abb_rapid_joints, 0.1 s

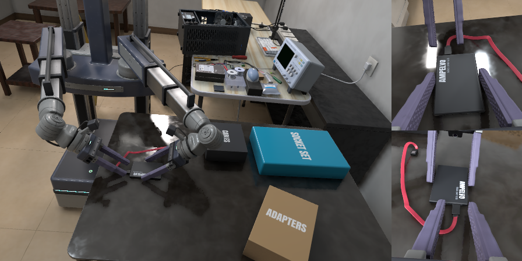R joints -21 111 114 53 -73 102, 634 250 25, 0 82 -58, 100 0 0, 36. L joints 31 135 127 47 -113 70, 620 322 14, 0 -78 -62, -100 0 0, 69. Torso joints 414. Camera 1250 420 674, -79 5 -61, -1 100 10
T_ROB_R: MoveAbsJ [-21.1,110.8,114.3,52.8,-72.8,102.5], vmax, fine, tool0;
T_ROB_R: g_MoveTo 36.3;
T_ROB_L: MoveAbsJ [30.7,134.6,127.4,47.1,-113.4,69.9], vmax, fine, tool0;
T_ROB_L: g_MoveTo 68.8;
Set_torso [414.0];

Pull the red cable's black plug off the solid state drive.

T_ROB_R: MoveAbsJ [-21.3,111.0,114.5,52.4,-72.8,102.7], vmax, fine, tool0;
T_ROB_L: MoveAbsJ [30.7,134.7,127.6,47.2,-113.5,69.9], vmax, fine, tool0;
T_ROB_L: g_MoveTo 58.0;
